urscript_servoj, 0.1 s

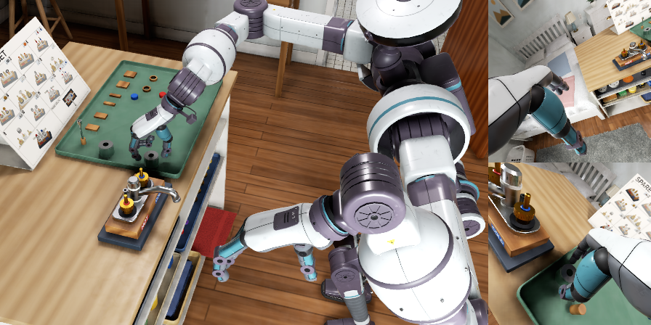R joints 118 28 -90 102 53 -71 63, 786 58 882, -1 -1 -100, 96 28 -1, 36, tips 22 19 153, 22 97 154, 9 54 92. L joints 15 78 72 104 87 -108 3, 451 679 1229, 1 0 -100, -100 0 -1, 119, tips 21 14 152, 30 -130 154, 6 -130 154. Torso joints 350. Camera 505 1172 1927, 0 -73 -68, -100 -6 6
servoj([2.0617, 0.4916, -1.5687, 1.7785, 0.9272, -1.2370, 1.1083]) # right
rq_move(178) # right
set_thumb([0.022, 0.019, 0.153]) # right
set_index([0.022, 0.097, 0.154]) # right
set_middle([0.009, 0.054, 0.092]) # right
servoj([0.2661, 1.3647, 1.2575, 1.8166, 1.5257, -1.8789, 0.0544]) # left
rq_move(0) # left
set_thumb([0.021, 0.014, 0.152]) # left
set_index([0.030, -0.130, 0.154]) # left
set_middle([0.006, -0.130, 0.154]) # left
set_torso([0.350])

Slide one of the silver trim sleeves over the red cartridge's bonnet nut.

servoj([2.0542, 0.4928, -1.5702, 1.7795, 0.9175, -1.2327, 1.1107]) # right
set_thumb([0.021, 0.019, 0.153]) # right
